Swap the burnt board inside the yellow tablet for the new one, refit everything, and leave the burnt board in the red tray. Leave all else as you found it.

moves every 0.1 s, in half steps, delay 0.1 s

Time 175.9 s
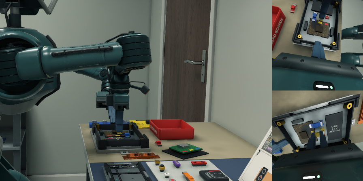C508 R488583580500600500520500402015e500514507 L481585608514571431402500481000e419534696

hold
R510484501
R520470499
R544472497
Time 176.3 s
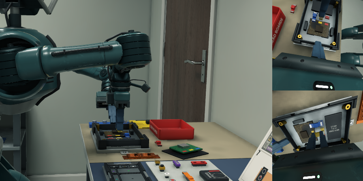C508 R489581580500600500519500402015e499513507 L481585608514571431402500481000e419534696

R566484497
R586494498
R598500497
R605502496e502506506
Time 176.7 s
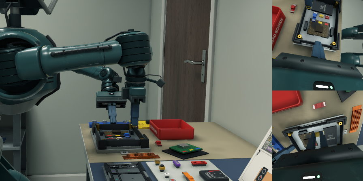C508 R503577580500600500520500402015e499512506 L481585608514571431402500481000e419534696

R605504496
R598514497
R586530496
R558548498
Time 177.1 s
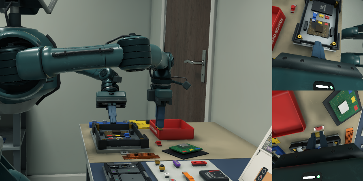C508 R524579580499600501519501402015e500515508 L481585608514571431402500481000e419534696

R528560498
R510554499
R504540500500500500500
R500526500
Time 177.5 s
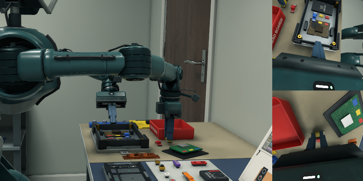C508 R530589579500600500520500402015e500521511 L481585608514571431402500481000e419534696

R500516500
hold
hold
R502502498
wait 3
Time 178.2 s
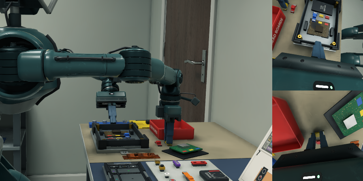C508 R530591579500600500520500402015e500523512 L481585608514571431402500481000e419534696

R500502500500500500512
hold
hold
hold
R502494498
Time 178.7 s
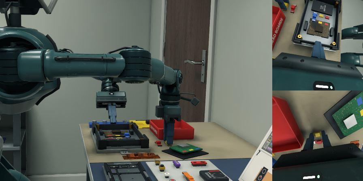C508 R530592579500600500520500402027e500523512 L481585608514571431402500481000e419534696

R502480498
R496462500
R486444501
R466440502
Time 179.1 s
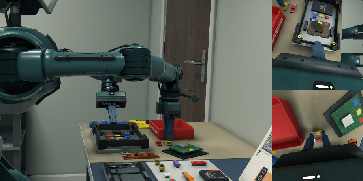C508 R529587579500600500520500402027e500521511 L481585608514571431402500481000e419534696

R436454503
R412476504
R401492505
R405498505
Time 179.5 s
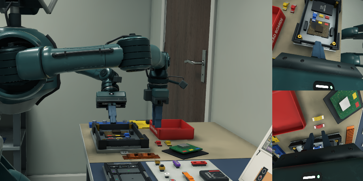C508 R517578580500600500520500402027e500515508 L481585608514571431402500481000e419534696

R417502506
R434504503e498486502
R452506502e498488504
R470506502e500498504
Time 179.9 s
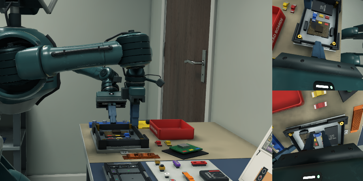C508 R499578581500600500520500402027e499512507 L481585608514571431402500481000e419534696

R486504501
hold
hold
hold
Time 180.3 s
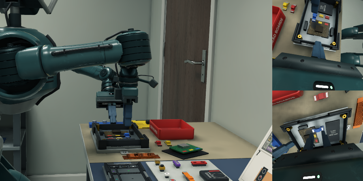C508 R495578582500600500520500402027e499512508 L481585608514571431402500481000e419534696

R502518498
R502534498
R502540498
R502534498
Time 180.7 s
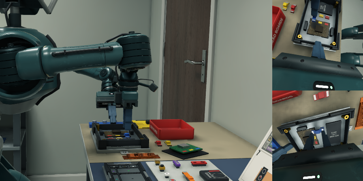C508 R495582582500600500520500402027e500514508 L481585608514571431402500481000e419534696

R502524498
R502514498
hold
hold
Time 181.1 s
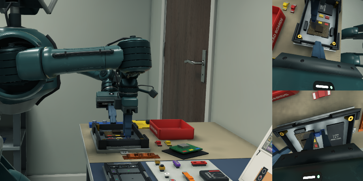C508 R495587581500600500520500402027e500517508 L481585608514571431402500481000e419534696

R502502500500500500480
hold
hold
hold
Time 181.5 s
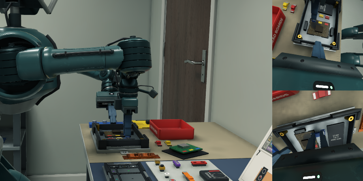C508 R495587582500600500520500402015e500517508 L481585608514571431402500481000e419534696

hold
R502500498
R502496498
R502494498
R502492498
R500494500
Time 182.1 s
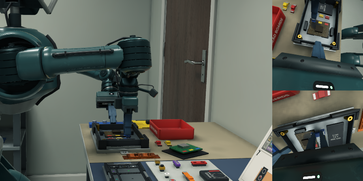C508 R495586581500600500520500402015e500516508 L481585608514571431402500481000e419534696

R500492500
R502490500
R502488498
R502492498
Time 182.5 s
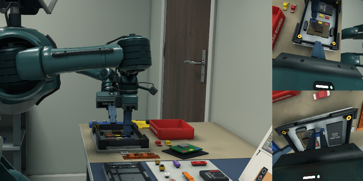C508 R495584582500600500520500402015e500515508 L481585608514571431402500481000e419534696

hold
hold
R510486499 L501508492
R520470499 L500502498
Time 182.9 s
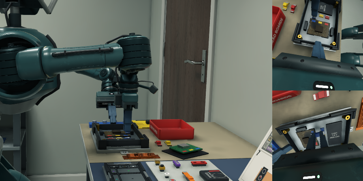C508 R495583581500600500520500402015e500515508 L481585608514571431402500481000e419534696

R544470499 L498494504
R568482501 L497486512
R588492500 L496478522
R598500501 L496474524
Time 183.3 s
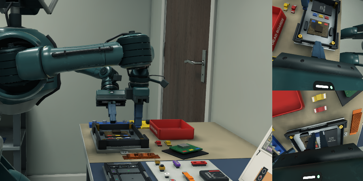C508 R506577581500600500520500402015e500513507 L481583609513571431402500481000e417533696

R604502502 L497466516
R604504502 L500462504502502498500
R598514501 L503470488513516487500
R588528500 L508484475526534476538
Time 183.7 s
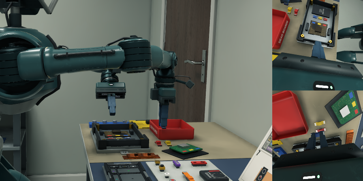C508 R527578582499600500520500402015e500516512 L481576612514572432402502482000e414531697

R560546500 L508496471538548471500
R530560502 L508502473543556467500e578484478
R508556503e499524510 L508504473542562469500
R502540500 L508504473542564473500
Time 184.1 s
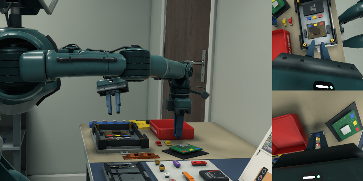C508 R538588582500600500520500402015e500523518 L482575606510585449405524521024e427529694

R500524500 L508502473542566477500
R500516500 L508504475541568481500
L508502475539570487500
L508502475539570491500
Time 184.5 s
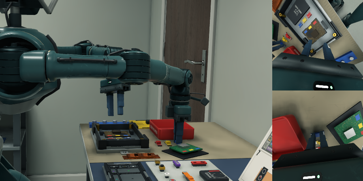C508 R538592582500600500520500402015e500525519 L484576600505596473432523570038e445525685

L508504475538570497500
L508504475534568500500e566472425
L508510478522546502500
L505514484510522501500
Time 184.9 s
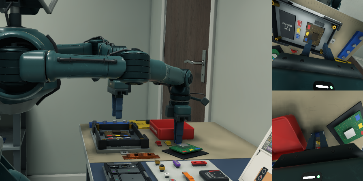C508 R538592582500600500520500402015e500525519 L485576595500600497475503597038e461520670

L503512492504506500500
hold
hold
hold
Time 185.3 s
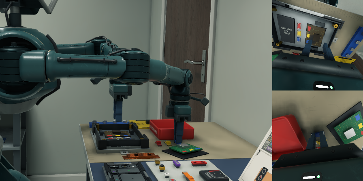C508 R538592582500600500520500402015e500525519 L485578593500600500480500598038e464519666

R500500500
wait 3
R500500500500500500512 L498512498
L498526494
L497536492500502500500
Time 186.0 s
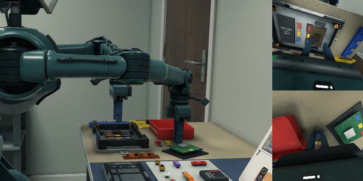C508 R538592582500600500520500402023e500525519 L485580593500600500480500598038e464520666

R500498500 L496538494
R500482500 L498534496
R500464500500504500500 L498528498
R500450498500522500500 L500518500
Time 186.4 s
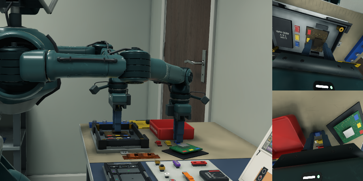C508 R538589582500600500519500402027e500524519 L485587592500600500481500598038e465524664

R500446494500546500511 L500512500500500500476
R501452486500576500500
R502466478500598500500
R504478470500610500500
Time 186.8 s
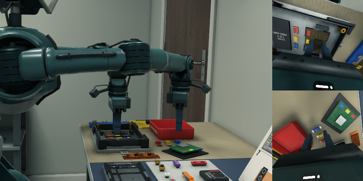C508 R538579580500600501479501402038e500518516 L485589592500600500481500598026e465525664

R505486464500612500500
R503492462500612500500
R503496462498610500500e498484470 L500496500
R505498462498610500500e498482474 L500478500
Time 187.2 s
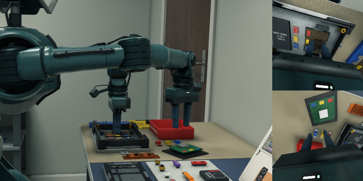C508 R539576573500600501415500447038e500515510 L485589592500600500481500598025e465525664

R505500462500612500500 L504460502
R503502460500612500500 L525450512
R503500462500612500500 L550452524
R505500464500610500500 L575468538
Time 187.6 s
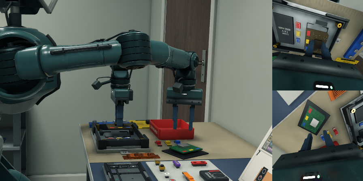C508 R540576565500600500403500524038e499513503 L488581593500600500481500598025e465522665

R505504464500604500500 L591488547
R502516474498576500500 L601500551e502496496
R501524486498542500500 L603502552500500500500
R500518494500516500500 L603500552
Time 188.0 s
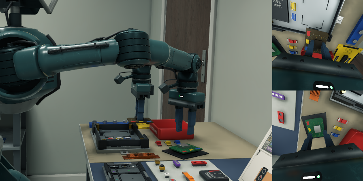C508 R541578559500600500436500577038e499512498 L508579603499600500481500598025e464521665

R500508498 L599502549
L587500544
L575500538
L558500528
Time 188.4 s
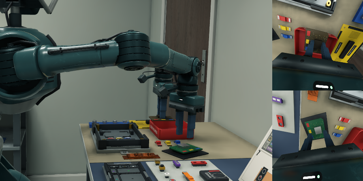C508 R541580558500600501439499580038e499513497 L527579613499600500481500598025e467522660

L541502519
L521500510
hold
hold
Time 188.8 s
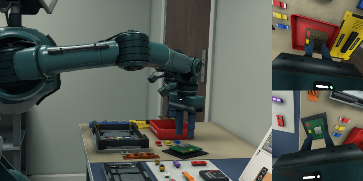C508 R541580558500600501439499579038e499513497 L534579616500600500481500598025e470522656

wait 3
R500498502
R498498502
hold
R500500500
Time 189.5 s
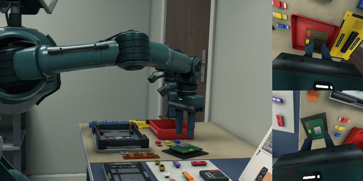C508 R540580558500600500439499579038e499513497 L534579616500600500481500598025e470522656

hold
hold
L498516494
L499532490e502512496
L499548488e502516496
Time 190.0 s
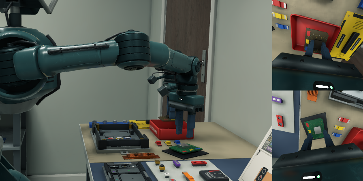C508 R540580558500600501439499579038e499513497 L534581615500600500481500598025e470523656

L499550492498498498500e500520500
L498548496e498522502
L500534500
L500522500
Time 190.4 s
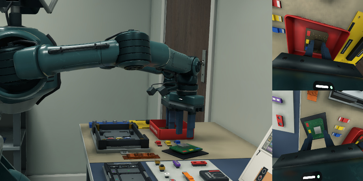C508 R541579558500600501439499579038e499512497 L534590614501600499480501598025e470527655

L500514500
hold
hold
L500500500
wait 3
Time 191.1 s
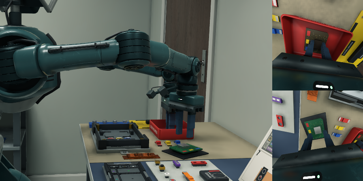C508 R540580558500600501439499579038e499512497 L534593614501600499480501598025e470528655

R500518500 L500500500500500500513
R498536502
R498542500
R500536500 L500496500
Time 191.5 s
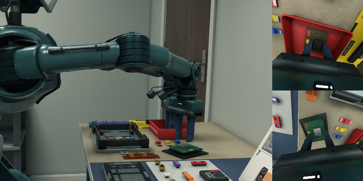C508 R540584559500600500439499579038e499514498 L534593614501600499480501598038e470528655

R500524500 L500482500
R500514500500500500476 L500464500500494500500
R500506500 L500450504500464500500
L499446510500430500500
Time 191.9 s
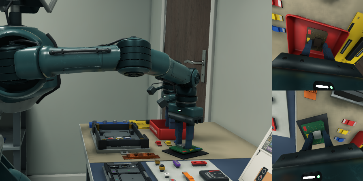C508 R540589559500600500439499579029e499517498 L534588614501600499476501597038e470527655

Re500500500 L494452522500406500503e493472516
L494460532500396500500e488474521
L491474541500392500500e482484529
R500498500 L491486547500390500500e484492529
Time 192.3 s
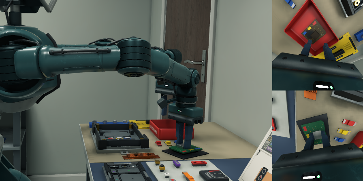C508 R540589559500600500439499579025e499517498 L533578619501600500420501561041e469521659

R500482500 L488494551500390502500e478494532
R498464502 L488498551500392500500
R483450509500504500500 L488502553500392500500
R468444522500510500500 L490500553500392500500
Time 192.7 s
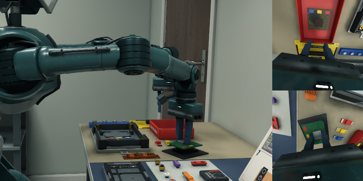C508 R540584559500600500439500580025e499516498 L531577630500600500401500486041e464520665

R443462538498516500500 L488502553500390500500e478496528
R424482551498518500500 L488502551500390500500
R414494556500520500500 L488500551500392500500
R412498556502520500500 L488502551500392500500
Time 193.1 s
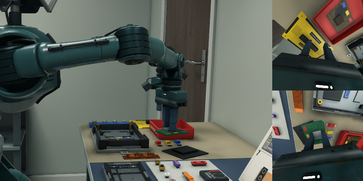C508 R527577567500600500449500586025e498509499 L528577641500600500440500420041e460520671

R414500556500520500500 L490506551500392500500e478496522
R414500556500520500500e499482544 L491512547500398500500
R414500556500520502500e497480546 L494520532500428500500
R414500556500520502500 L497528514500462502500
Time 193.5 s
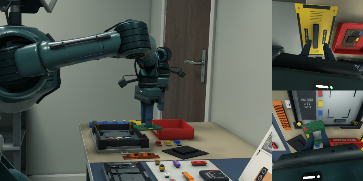C508 R509577579500600500462500592025e498506506 L527579651500600500509500400041e455520676

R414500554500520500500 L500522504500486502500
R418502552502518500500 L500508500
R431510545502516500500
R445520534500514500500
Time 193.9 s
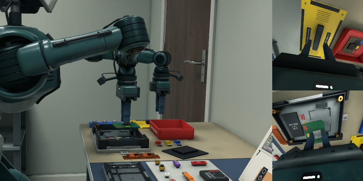C508 R491578590500600500475500597024e497503517 L526582652499600499520500402041e455522676

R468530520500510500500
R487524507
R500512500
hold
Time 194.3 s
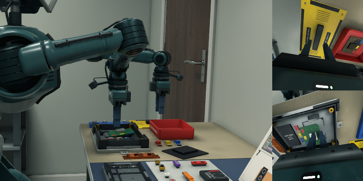C508 R485583593500600500481500598014e497504523 L526582652499600499520500402041e455522677

hold
R504494494499500490524
R509488487499500480500
R511488483500498476500
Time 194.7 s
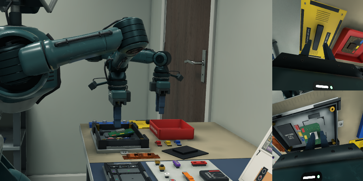C508 R486582592505600500481501598023e496504523 L526582652499600499520500402041e455522677

R513492483500498478500
R509498489
R502500496498500496500
hold
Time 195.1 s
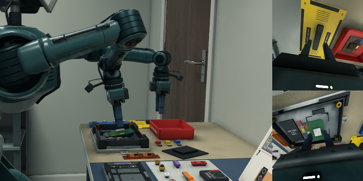C508 R488581590517599500480504598038e495498523 L526582652499600499520500402041e455522676

hold
R500508500
R502516500498500498500
R502520500
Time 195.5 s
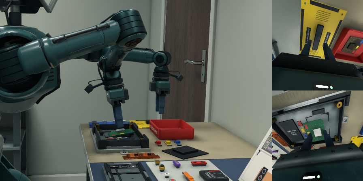C508 R488582590517598499480505598038e495499523 L526582652499600499519500402041e455522676

R502516500
R502514498
R502510500
R502506500
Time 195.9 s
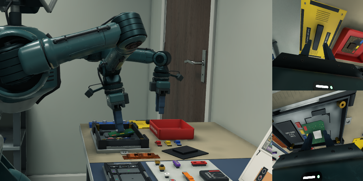C508 R489585590518598498480506598038e495500524 L526582652499600499519500402041e455522676

R502504500
hold
hold
R500500500500500500476
